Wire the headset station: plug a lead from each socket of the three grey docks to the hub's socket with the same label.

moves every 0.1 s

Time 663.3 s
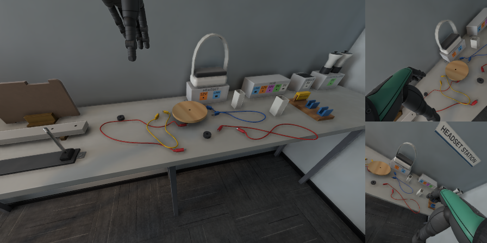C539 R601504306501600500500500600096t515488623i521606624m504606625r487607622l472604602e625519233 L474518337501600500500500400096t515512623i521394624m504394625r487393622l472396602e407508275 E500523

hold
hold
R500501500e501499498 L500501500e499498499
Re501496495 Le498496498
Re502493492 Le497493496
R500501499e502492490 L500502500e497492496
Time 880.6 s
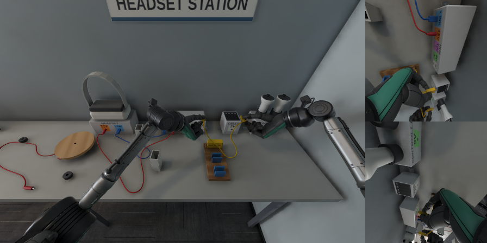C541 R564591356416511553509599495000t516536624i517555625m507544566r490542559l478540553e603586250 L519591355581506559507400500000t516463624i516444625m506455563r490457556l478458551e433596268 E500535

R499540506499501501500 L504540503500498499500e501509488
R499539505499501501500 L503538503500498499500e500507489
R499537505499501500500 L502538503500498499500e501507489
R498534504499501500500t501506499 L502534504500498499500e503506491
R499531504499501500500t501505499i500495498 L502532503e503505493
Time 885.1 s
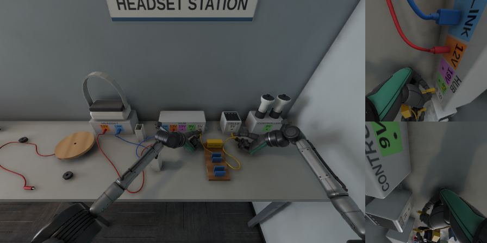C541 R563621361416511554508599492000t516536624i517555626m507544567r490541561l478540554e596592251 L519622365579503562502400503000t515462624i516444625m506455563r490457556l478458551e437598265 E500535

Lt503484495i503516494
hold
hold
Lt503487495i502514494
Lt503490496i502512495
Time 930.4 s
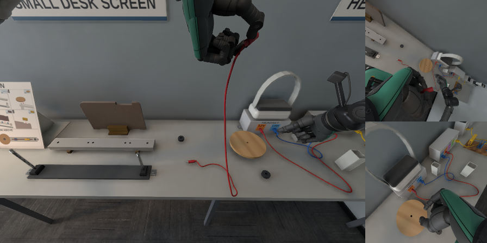C541 R591587337441573535580548535009t515530624i515564625m506544574r490540566l479539559e621566232 L528516318594532491522419445000t518465606i518444608m507456567r490458559l478460554e414517291 E500535

L466530511494489505500
L466529512494489505500
L466530512494489506500
L466529513494489506500
L466529512494488505500
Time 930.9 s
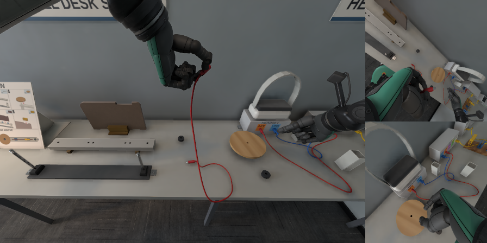C541 R591588337441573535580548535009t515530624i515564625m506544574r490540566l479539559e621566232 L511532324592540505538417459000t518465606i518444608m507456567r490458559l478460554e403522286 E500535

L466529512494488505500
L466529512494489506500
L468528512494489506500
L470526511494490505500
L478520508496492503500e491503492
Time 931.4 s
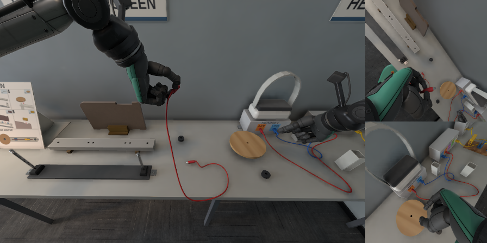C541 R591588337441573535580548535009t515530624i515564625m506544574r490540566l479539559e621566232 L496545330586548517551417475000t518465606i518444608m507456567r490458559l478460554e395527280 E500535

L485513506498495502500
L493505502499497502500
hold
L500500500
hold
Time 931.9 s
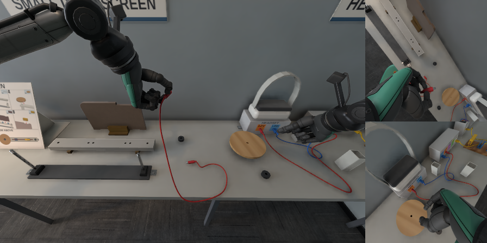C541 R591588337441573535580548535009t515530624i515564625m506544574r490540566l479539559e621566232 L490550333583551520555418482000t518465606i518444608m507456567r490458559l478460554e393527279 E500535

hold
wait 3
Rt500499500i500502501
Rt500490502i499512502
Rt500476502i499527502
Rt500465499i499535498
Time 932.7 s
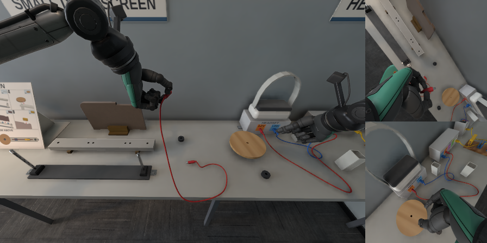C541 R591588337441573535580548535026t515520626i514577628m506544574r490540566l479539559e621566232 L490550333583551520555418482000t518465606i518444608m507456567r490458559l478460554e393527279 E500535

Rt500468497i501528496
Ri501515496
hold
hold
hold
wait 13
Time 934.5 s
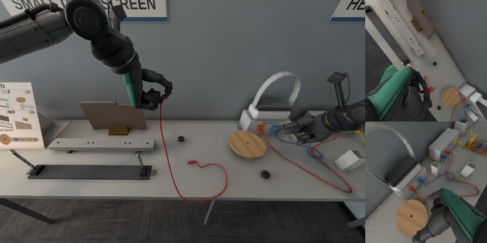C541 R591588337441573535580548535071t515488623i515603625m506544574r490540566l479539559e621566232 L490550333583551520555418482000t518465606i518444608m507456567r490458559l478460554e393527279 E500535

R497501500501498499500t500507502i500497501
R492502500501496499500t500513502i500492501
R485505499501494498500t500515500i500488501
R480507499502491497500t500511498i500489498
R476509499502489496500t500508493i500491492
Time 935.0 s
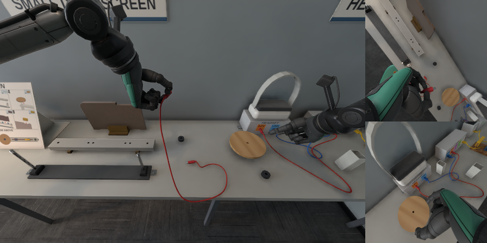C541 R585590337440574531578545544047t515505623i515589625m506544574r490540566l479539559e621567232 L490550333583551520555418482000t518465606i518444608m507456567r490458559l478460554e393527279 E500535

R475509499503488496500t500509487i500490485
R475508499503488496500t501510485i501490485
R474509498503487497500t501510488i501490490
R474509499503487497500t502512494i502490496
R474509499504486496500i501491499
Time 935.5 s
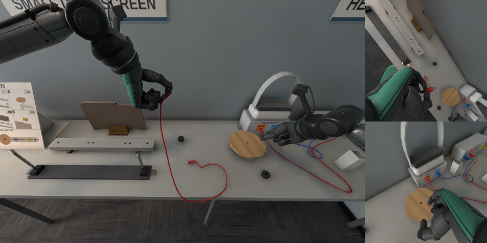C541 R572595336440577521569537562022t517521607i517572608m506544574r490540566l479539559e620568234 L490550333583551520555418482000t518465606i518444608m507456567r490458559l478460554e393527279 E500535

R474508499504486496500t501504499
R474508499504485496500t500504500i500498500
R474508499504485497500t499499500i500497499m500500499
R474509499505485497500t499497500i500498500m500499500
R474509499505485497500t500501500
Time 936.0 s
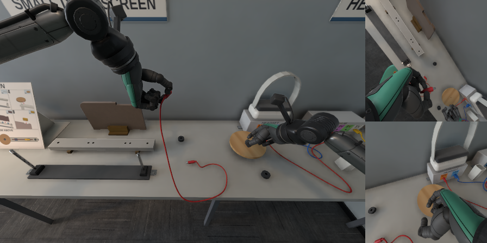C541 R561599336440579512555529579017t516524607i517567607m506544574r490540566l479539559e618572237 L490550333583551520555418482000t518465606i518444608m507456567r490458559l478460554e394527279 E500535

R474509499505485497500t500502499i500498499
R474509499505485497500t501507498i501494497m500500498r500501498l500501498
R474509498506485498500t501503500i500500501m500501500r500501500l500500501
R474509498506485498500t500503500i500498500m500501500l500500501
R474509498506485498500t500500501i499503501m500500501r500500501
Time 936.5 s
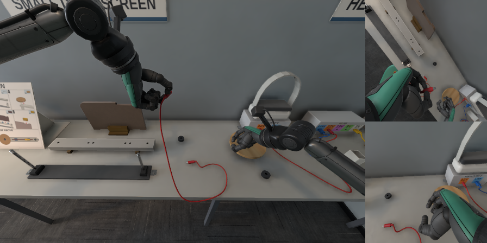C541 R547604335442582504533519593011t517528606i518564608m506544574r490541565l479539559e615576240 L490550333583551520555418482000t518465606i518444608m507456567r490458559l478460554e394527279 E500535

R473509499506485498500i500502500
R472510499506485499500 Li500503499r500500501
R469511499506484499500
R466512498506483499500
R463513498507482500500
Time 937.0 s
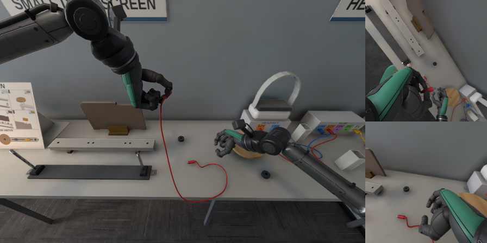C541 R531611334445584495503508600012t517528606i518566607m506543574r490541566l479539560e609582244 L490550333583551520555418482000t518465606i518444608m507456567r490458560l478460554e393527279 E500535

R462514498507483500500 Lm500500501
R469518498506486500500 Lt500498499l501500501
R477522498505490500500 Li500502499m500500502r500500501
R488523499
R496519499501498500500 Lm500500502r500501502l500500501
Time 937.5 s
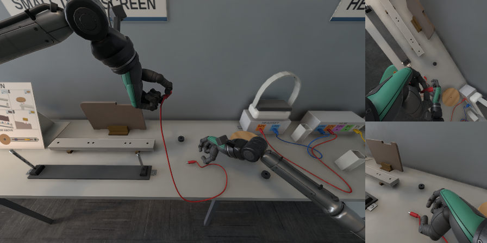C541 R519621333447584492485500599012t517528606i518566607m506543574r490541566l479539560e603588247 L490550333583551520555418482000t517465606i518443609m507456569r490458561l479460555e394527279 E500535

R500511499
hold
hold
hold
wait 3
R497501500500501500500
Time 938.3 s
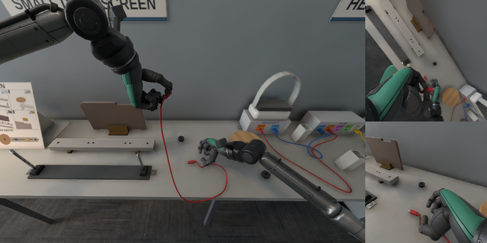C541 R519623333447584492484500599012t517528606i518566607m506543574r490541566l479539560e602588247 L490550333583551520555418482000t517465606i518443609m507456570r490459562l478460556e393527279 E500535

R492503499
R484507497500502500500
R480509496500503501500
R482512496500503500500
R488513498500502500500
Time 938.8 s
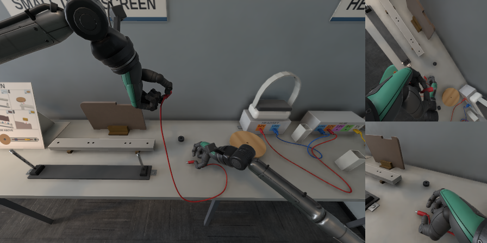C541 R512627332446584494488500599012t517528606i518566607m506543574r490541566l479539560e597593246 L490550333583551520555418482000t517465606i518443609m507456570r490459562l478460556e394527279 E500535

R494514499e496504500
R498513499
R500510500
R500506500
R500503500
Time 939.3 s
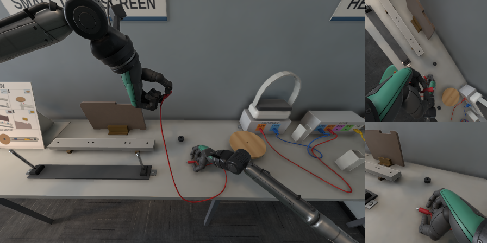C541 R510632332446584494489500599012t517528606i518566607m506543574r490541566l479539560e596594246 L490550333583551520555418482000t517465606i518443609m507456570r490459562l478460556e393527279 E500535

hold
hold
R499502499
R499503500t500503500i500498500
Rt500505500i500495500
hold
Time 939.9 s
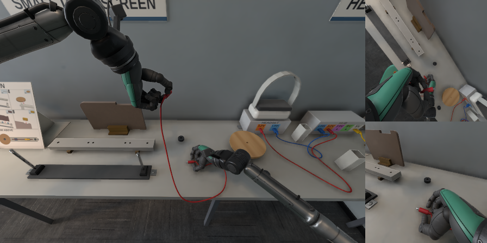C541 R510632332446584494489499599008t517530606i518564608m506543574r490540566l479539560e596594246 L490550333583551520555418482000t517465606i518443609m507456570r490459562l478460556e393527279 E500535

Rt500503500i500495500
Ri501495500
Rt500501500
Rt500502500
Rt500499500i500499500
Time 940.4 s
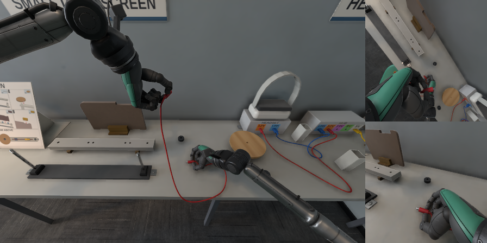C541 R510632332446584495489499599002t518533606i519558608m506543574r490540566l479539560e596594246 L490550333583551520555418482000t517465606i518443609m507456570r490459562l478460556e393527279 E500535

Rt500502498i500497498m500500499r500500499l500500499
Rt500505497i501494496m500500497r500500497l501500497
Rt501507497i502492496
R499500499i501494497m500500497r500500497l501501497
R499495498t501507497i501493497m500500497r500500497
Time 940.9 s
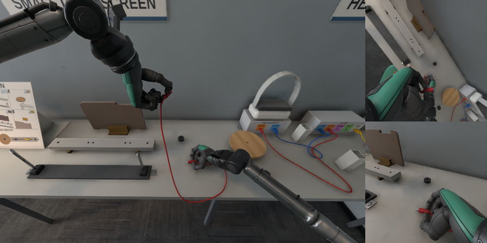C541 R510632332446584495489499599000t518535605i519556607m507543571r490540563l479539557e596594246 L490550333583551520555418482000t517465606i518443609m507456570r490459562l478460556e394527279 E500535

R500486498t501508497i501493497m500500497l500500498
R500478500t501506498i501494498m500500497r500500497l500500498 Li501503498
R500477500t500503499i500496499m500500497l500500498
R500482501t500502499i500497499m500500497r500501497l500501498
R500489500m500501498
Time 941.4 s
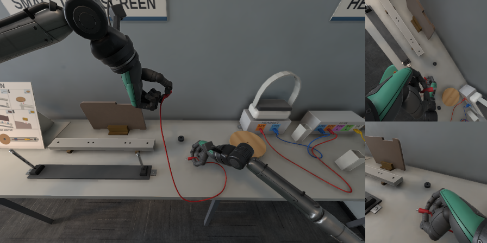C541 R510623332446584494489500599000t517535606i518557608m507543566r490541559l479540553e597593248 L490550333583551520555418482000t517465606i519444608m507456570r490459562l478460556e394527279 E500535

Rt500502499i500498498r500502499 Li500504498m500500499r500499499
Ri500498499m500501501r500501501l500500501 Lr500499498l500500499
Rm500500502 Lt501497499m500500498
Rm500500502r500500502
Ri501497498
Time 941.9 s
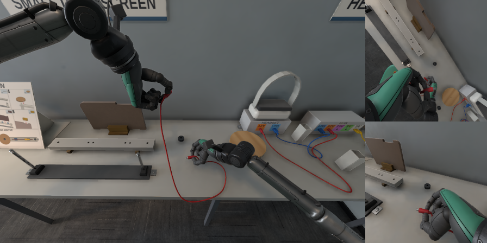C541 R510622332446584494489500599001t517535606i518557608m507544567r490542559l478540554e597592248 L490550333583551520555418482000t518466606i519444608m507456568r490458560l478460555e394527279 E500535

hold
R501497500 L500499500i501503498
R503492500499501500500 L500498500t500498499
R506483500498503501500t501502499 L499496501l501500500
R508473500496505501500r500500499 L499494501m500500501
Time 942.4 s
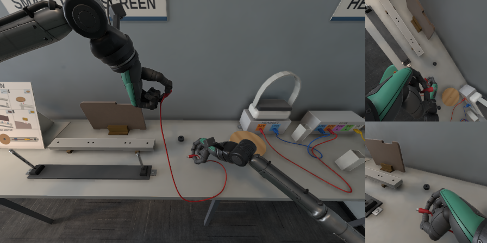C541 R511619332445584494490501600001t517534606i519557608m507544567r490542560l478540554e598592248 L490550333583551520555418482001t518466606i519444608m507456568r490458560l478460555e394527279 E500535

R511465501495506502500 L498493502
R512461501494507502500i500496498m500500499 L498491502t500496499m500499500
R515460501493508503500t500503499l501500499 L497490503501500499500m500500499l500500499
R517459502492509504500 L498488503r500500499
R520458503491511505500m500500499r500500499 L498487503502500499500i500504498m500500499
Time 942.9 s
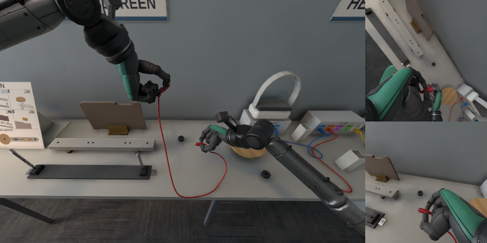C541 R518600332441580493503512599001t518534606i519557608m507544566r490542559l479540553e601588251 L489545334584550521554418481000t518465606i519443608m507456567r490458560l479460554e394526279 E500535

R522458504491513505500t501504498i501495498m500500498r499501498l500501499 L499485503
R523458504490513506500i501496498 L498484504502500499500
R523458504490513506500m500501498r500501498l500501499 L498483504502501499500m500500499
R523457505490514507500t501505498i501496498 L498484504503501499500
R523457505490514506500t501506498i501494498l500500499 L498484503
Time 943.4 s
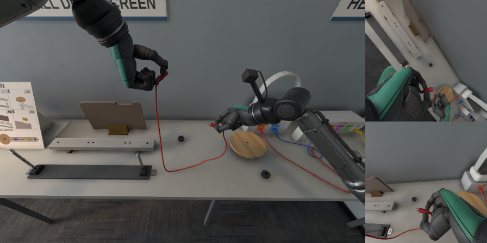C541 R529579334431572496524529593002t518534606i519556608m507545564r490543557l478542552e603582257 L488537336585549522553418478000t517465606i518444608m507456566r490459559l479460554e394524279 E500535

R523458505490514507500i501494497 L498484503502500499500
R522458504490514507500e501492511 L499483503502500499500t501497499m500500501e501492499
R521458504491514507500t500503499i500496498e503483516 L499483504503500499500
R519458504491514507500t500502499i500497499m500499501r500500501l501500501 L498483504503500499500
R518459504491515508500i500498499m500499502r500499502l501499502e506477516 L498485503502500499500
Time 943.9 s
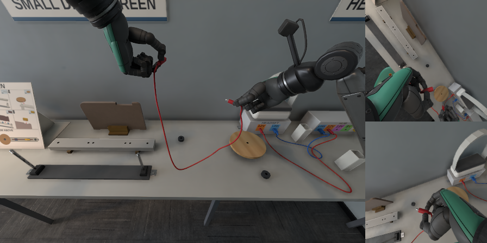C541 R538560336423564502539545580002t518534606i519556608m507545563r490543556l478541551e604575265 L487530338585547524552418474000t518465606i518444608m507456567r490459559l479460554e395521279 E500535

R517459504492515509500m500499503r500499503e511472511 L498483504502500498500
R516460504493515509500m500500503l500499502e516466506 L499483504
R515460504493515509500e513469506 L499483503502501499500
R514459504494515510500e509469506 L499483503503501499500
R513460504494516510500e507472506 L498484503503500499500
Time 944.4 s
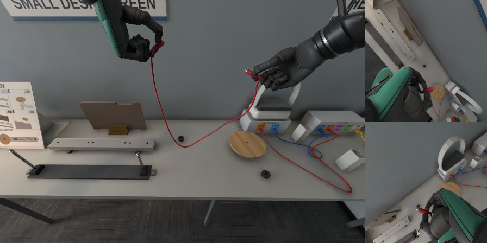C541 R547537339415550518550563559002t518534606i518557608m507544567r490542560l478540554e610560269 L486521340587544524550418471000t518465606i518444608m507456567r490459559l479460554e396519279 E500535

R511461504494516510500e507471504 L497484504502500499500
R511461504494516510500e507468503 L498484503502500499500
R512460504494515510500e505469503 L498484504502500499500
R512462504494515509500e503470503 L499484503502500499500
R509468503495513508500e501475503 L499486503502500499500
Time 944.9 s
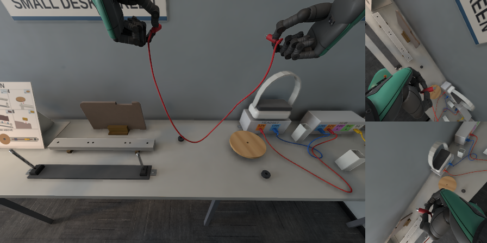C541 R553517341415538537551577538002t518534606i518557608m507544567r490542560l478540554e612544271 L485513342587541526548418468000t518465606i518444608m507456567r490459559l479460554e397516280 E500535

R506477502497509506500 L499490502502500499500
R504487501499505503500t501503499i501496498 L499495501
R501494501500502501500i501497498 Li501503499m500500501r500500501l500500501
hold
R500500500m500500501r500499501l501500501
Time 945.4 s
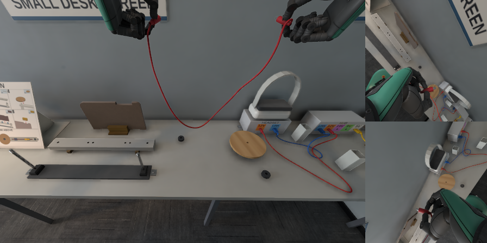C541 R555510342417535543550581531002t518534606i519556608m507544567r490542560l478540554e612540272 L485510343588540527548419467000t518465607i519443608m507456568r490459560l478460555e398515279 E500535

Lt500498499i500503498
hold
Lm500500501r500500501
Lt500498499l501500501
hold
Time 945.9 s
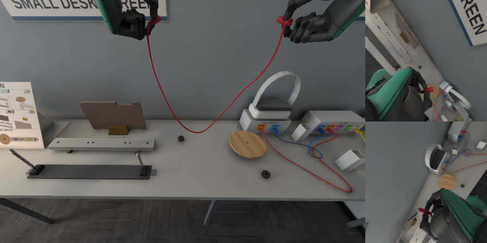C541 R555510342417535543550581531002t518534606i519556608m507544568r490541561l479540555e612540272 L485510343588540527548419467001t518465606i518444608m507456568r490459561l478460555e398515279 E500535

hold
hold
Lt500497499
Lr500500499l500500499
hold
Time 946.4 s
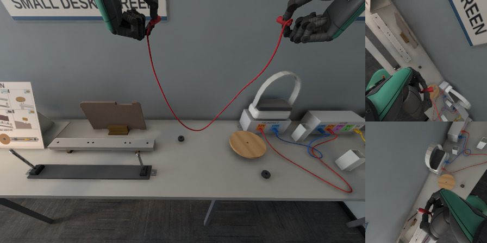C541 R555510342417535543550581531002t518534606i519556608m507544568r490541561l479540555e612540272 L485510343588540527548419467001t518465606i518444608m507456569r490459561l479460556e398515279 E500535

hold
hold
Lm500500499
hold
hold
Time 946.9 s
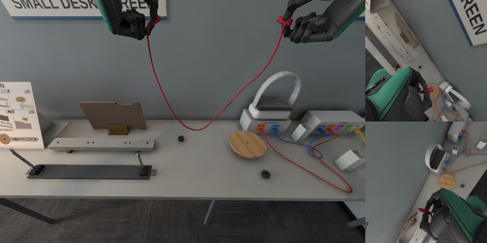C541 R555510342417535543550581531002t518534606i519556608m507544568r490541561l479540555e612540272 L485510343588540527548419467001t517465606i518444608m507456568r490459561l479460555e398515279 E500535

hold
hold
hold
hold
hold
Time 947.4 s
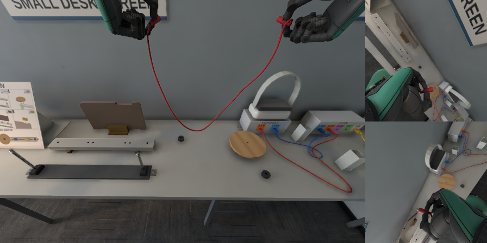C541 R555510342417535543550581531002t518534606i519556608m507544568r490541561l479540555e612540272 L485510343588540527548419467001t517465606i518444608m507456568r490459561l479460555e398515279 E500535

hold
B500498500
B500495500
B500490500
B500485500
B500479500
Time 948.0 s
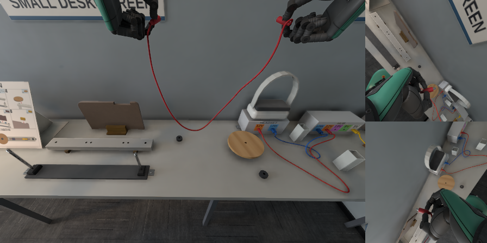C541 R555510342417535543550581531002t518534606i519556608m507544568r490541561l479540555e614540272 L485510343588540527547418467001t517465606i518444608m507456568r490459561l479460555e399515279 E500535

B500474501
B501470501
B501466501
B500462500
B500458500
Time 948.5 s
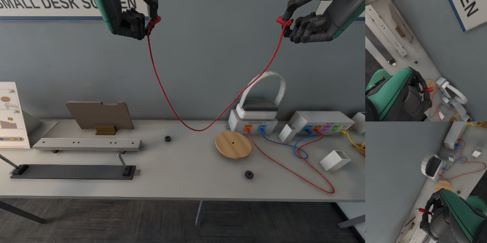C541 R555510342417535543550581531002t518534606i519556608m507544568r490541561l479540555e612540272 L485510343588540527547419467001t517465606i518444608m507456568r490459561l479460555e398515279 E500535

B500454500
B501451501
B501447501
B501444501
B500441501
